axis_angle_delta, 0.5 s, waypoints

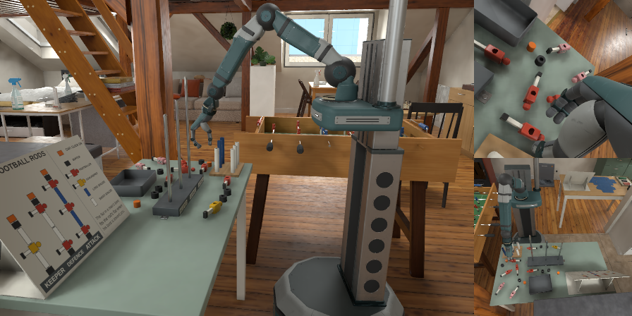R 596 -120 128, -26 7 -96, 93 -24 -27, 38, tips 15 20 124, 21 73 125, 4 73 125. Base. Camera 396 1366 504, 4 -96 -28, -100 -4 0

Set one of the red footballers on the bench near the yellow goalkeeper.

position: 0.5 -0.9 -6.7; rotation: -0.52 -0.83 0.19 0.6; gripper: 3.9; thumb: 0.0 0.0 0.0; index: 0.0 0.0 0.0; middle: 0.0 0.0 0.0
